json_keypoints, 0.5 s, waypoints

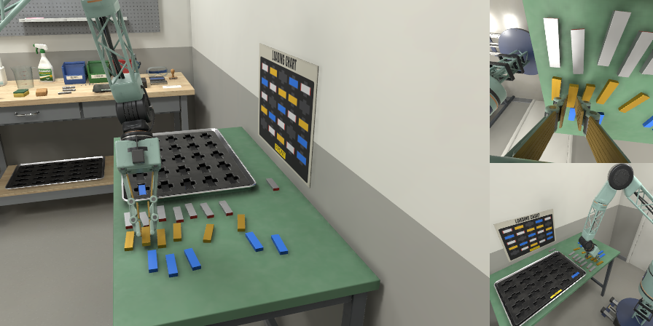R 545 206 43, -2 -57 -82, 100 -4 0, 21. Base. Camera 534 -812 651, 26 88 -39, 96 -28 0
{"arm": {"points": [547.2, 274.7, 141.8, 524.2, 207.1, 43.2, 565.2, 205.5, 43.3]}, "base": [0.0, 0.0, 0.000]}

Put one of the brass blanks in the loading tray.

{"arm": {"points": [591.0, 354.8, 181.9, 574.6, 286.4, 83.6, 604.4, 285.5, 83.7]}}
